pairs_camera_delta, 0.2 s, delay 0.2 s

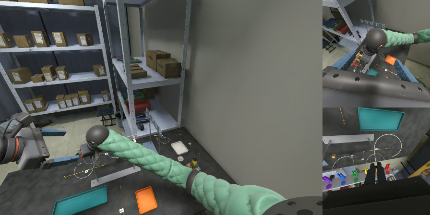R -346 240 692, -44 61 66, -76 15 -63, 7. L -317 128 463, 45 18 88, 67 59 -46, 110. Camera 859, 1 -87 -48

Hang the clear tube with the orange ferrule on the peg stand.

R: position x=-16 y=-4 z=+9 rotation rx=-0.2 ry=-1.9 rz=-2.0 grip=-1 | L: position x=+1 y=+0 z=+0
